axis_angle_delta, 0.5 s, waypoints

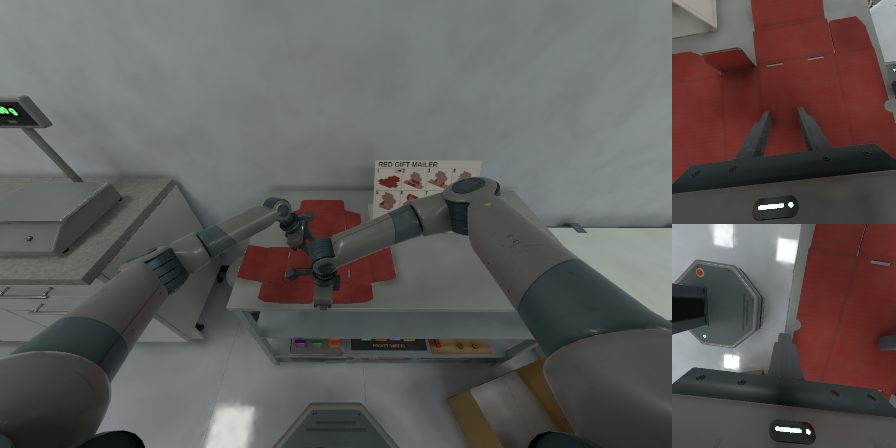R 458 42 20, -3 5 -100, 100 -1 -3, 0. L 668 66 19, 0 -47 -88, -100 1 0, 50. Base. Head 0 45. Camera 138 2 717, 70 0 -71, 0 -100 0

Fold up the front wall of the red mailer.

right position: 0.1 0.0 -0.8; rotation: 0.89 -0.23 0.39 0.2; gripper: 0.0
left position: -0.1 0.0 -1.0; rotation: 0.76 -0.36 0.54 0.3; gripper: 5.0
base: 0.0 -0.1 0.0
head: 0.1 0.0
